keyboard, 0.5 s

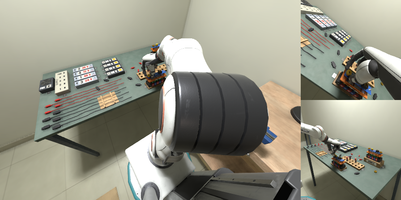R -11 474 582, -4 100 7, -55 -8 83, 0, tips 4 50 177, 40 81 177, 9 63 99, -14 58 89, -31 58 80. Base. Camera 589, 0 80 60, 100 0 0

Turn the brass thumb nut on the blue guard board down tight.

> thumb 14 7 -2 index -6 -9 -2
